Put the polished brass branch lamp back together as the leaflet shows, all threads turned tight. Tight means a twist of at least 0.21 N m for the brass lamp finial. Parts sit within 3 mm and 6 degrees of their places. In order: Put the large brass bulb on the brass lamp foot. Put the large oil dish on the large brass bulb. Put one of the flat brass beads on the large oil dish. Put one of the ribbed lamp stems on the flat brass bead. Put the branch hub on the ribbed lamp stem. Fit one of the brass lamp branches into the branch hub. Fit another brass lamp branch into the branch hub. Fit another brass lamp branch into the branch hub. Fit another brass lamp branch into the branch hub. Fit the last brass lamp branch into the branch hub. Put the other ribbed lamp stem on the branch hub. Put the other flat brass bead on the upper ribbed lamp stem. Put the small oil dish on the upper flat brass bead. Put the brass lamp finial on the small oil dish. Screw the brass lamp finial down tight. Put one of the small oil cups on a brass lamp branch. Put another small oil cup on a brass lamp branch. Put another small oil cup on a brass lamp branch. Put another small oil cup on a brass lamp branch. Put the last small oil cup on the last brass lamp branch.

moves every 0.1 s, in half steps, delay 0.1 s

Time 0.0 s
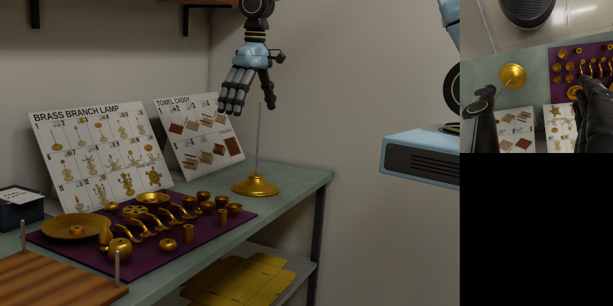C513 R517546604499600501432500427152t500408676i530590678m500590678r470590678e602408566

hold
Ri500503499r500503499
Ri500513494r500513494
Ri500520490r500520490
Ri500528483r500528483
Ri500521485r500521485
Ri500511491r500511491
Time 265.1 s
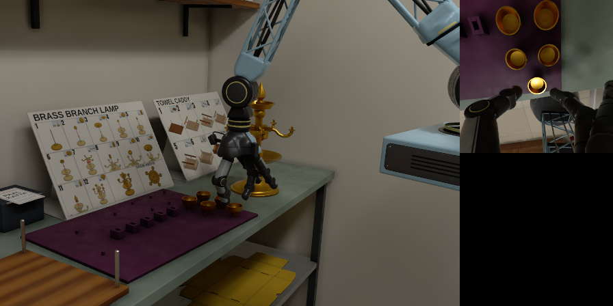C513 R508604570500600500569500573053t500460676i530625657m500537678r470623658e557433555

R502524500
hold
R500500500
hold
hold
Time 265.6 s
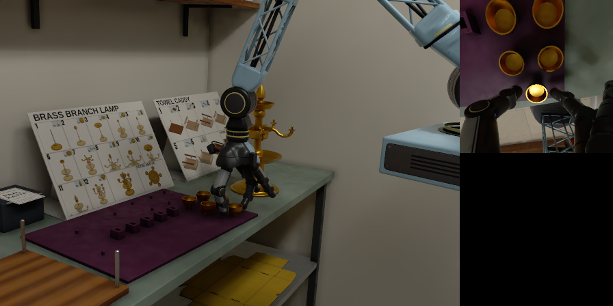C513 R508609570500600500569500573053t500460676i530625657m500537678r470623658e555435556

R500500500t500503500m500496500
Rt500507500m500493500
Rt500510500m500490500
Rt500511500m500489500
Rt500501500m500499500
Rt500501499i500498502m500494498r500500499
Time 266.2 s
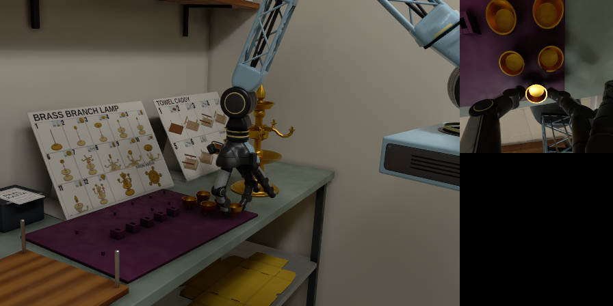C513 R508609570500600500569500573037t500469676i530625657m500529679r470623658e555435556

Rt500507497i500493506m500485494r500496503
Rt500512496m500479492r500493506
R500490500t500512496i500492506r500493505
R500470500t500514496i500492506m500479494r500495504
R500442500i500492506r500495503e537462494
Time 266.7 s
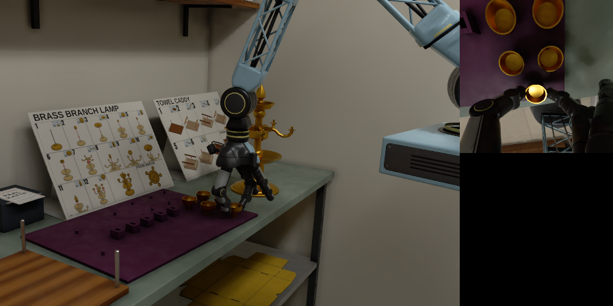C513 R508608570500600500569500573035t500469675i530616664m500527677r470613666e556434555

R500416500i500492505r500493504e556446491
R500398500i500492505r500495503e566438484
R500388500500502500500i500492505m500479493r500493504e573438481
R500384500i500492505r500493504
R500384500498502498500
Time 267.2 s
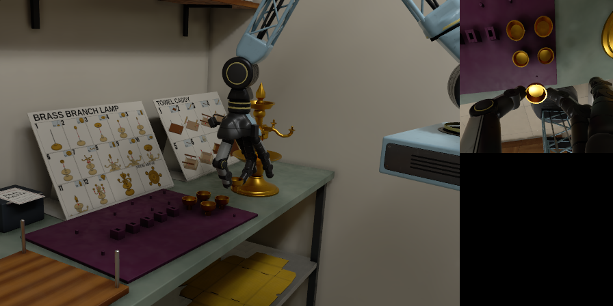C513 R507584570499600500569500572035t500469675i530604672m500527678r470604672e573419551

R500384500498502498500r500495502
R500384500
R500384502500502498500r500497501
R498384502498502498500r500496502
R499388510498502498500
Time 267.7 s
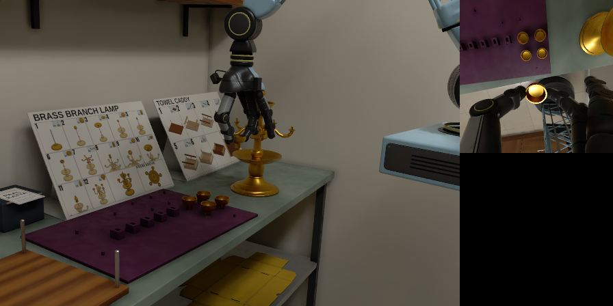C513 R508555570500600500571500571035t500469675i530600675m500527678r470597675e592407545

R499390526498502498500
R500402550498504498500
R499418574
R500442597498504498500
R501458607
